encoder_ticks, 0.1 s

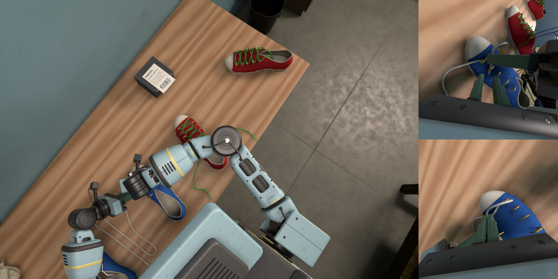R joints 129 22 -94 91 81 -79 110, 596 -62 71, 29 5 -96, -61 -76 -22, 1. L joints 114 20 -81 68 124 -70 -13, 575 -19 64, -25 -71 -66, -70 -33 63, 20. Torso joints 313. Base. Camera 350 -181 1175, 10 -16 -98, -80 -60 1
3520,2298,974,3084,2971,1148,3303,1,3342,2272,1122,2826,3464,1248,1903,20,313,0,0,2048

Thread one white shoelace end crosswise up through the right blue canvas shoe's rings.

3520,2298,975,3084,2971,1148,3302,0,3341,2274,1117,2835,3459,1260,1919,9,313,0,0,2048
